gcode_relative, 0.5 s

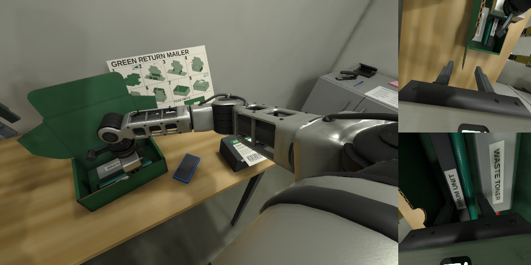R 466 -46 869, 0 0 -100, 100 -4 0, 55. L 590 147 1101, -1 -21 -98, -100 5 0, 50. Base. Head -36 45. Camera 106 -48 1352, 57 -42 -71, -59 -81 0

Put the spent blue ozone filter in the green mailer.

T1 G91 G1 X-6.7 Y-12.1 Z88.5 A0.1 B-0.1 C0.5 S51.7
